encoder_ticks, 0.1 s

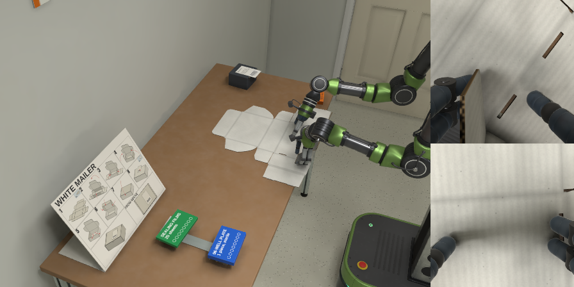R joints -12 12 82 36 -74 92, 591 -58 801, 27 -3 -96, 1 -100 4, 89, tips 0 -54 145, 12 53 147, -12 51 146. L joints -4 -3 101 35 -65 116, 524 132 811, 20 0 -98, 50 -86 11, 47, tips 0 33 145, 12 -32 147, -12 -31 146. Torso joints 646. Base. Camera 285 1591 2063, 30 -71 -63, -92 -39 0
1907,2189,2980,2453,1200,3095,89,0,-54,145,12,53,147,-12,51,146,1998,2016,3195,2443,1306,3369,47,0,33,145,12,-32,147,-12,-31,146,646,0,0,2048

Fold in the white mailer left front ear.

1903,2190,2967,2442,1205,3092,91,0,-55,145,12,53,147,-12,54,146,1975,2118,3091,2511,1135,3201,46,0,32,145,12,-31,147,-12,-32,147,645,0,0,2048
